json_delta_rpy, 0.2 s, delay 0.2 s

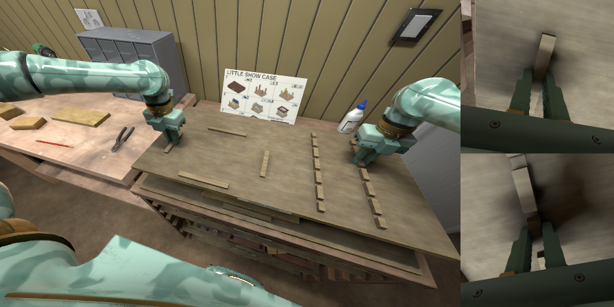R 545 -285 134, -5 -1 -100, 1 -100 1, 15. L 449 325 138, -4 -1 -100, 0 -100 1, 15. Base. Head 17 50. Camera 145 23 523, 61 19 -77, 29 -96 0

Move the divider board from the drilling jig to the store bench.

{"right": {"position": {"x": 0.2, "y": 0.0, "z": 0.4}, "rotation": {"roll": 0.2, "pitch": -0.4, "yaw": 0.3}, "grip": 0.00}, "left": {"position": {"x": -0.1, "y": -0.1, "z": 0.8}, "rotation": {"roll": 0.1, "pitch": -0.1, "yaw": 0.0}, "grip": 0.00}}
